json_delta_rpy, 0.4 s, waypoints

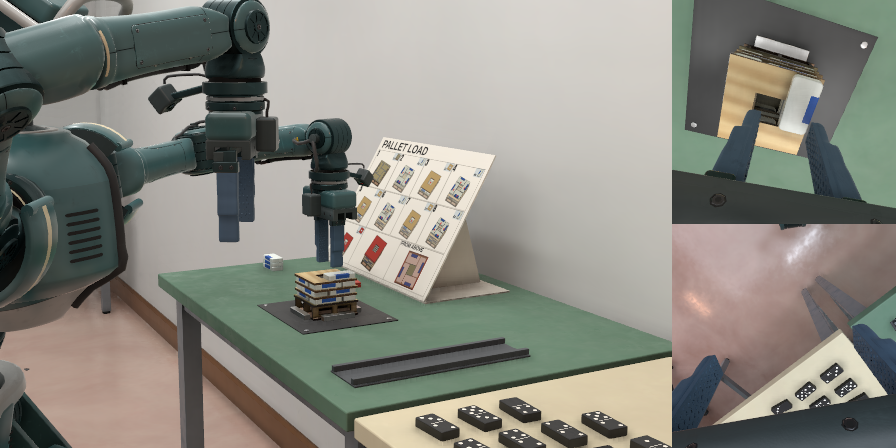R 353 -221 272, 0 0 -100, 0 100 0, 110. L 424 356 104, 0 0 -100, 53 -85 0, 40. Base. Camera 508 -1239 456, -5 98 -18, 100 5 0

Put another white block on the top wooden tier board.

{"right": {"position": {"x": -0.1, "y": 0.2, "z": 0.1}}, "left": {"position": {"x": -39.3, "y": 100.6, "z": 6.4}, "rotation": {"roll": 0.2, "pitch": 0.0, "yaw": 23.8}}, "base": {"forward": 0.2, "left": 0.0, "turn_left": 0.0}}
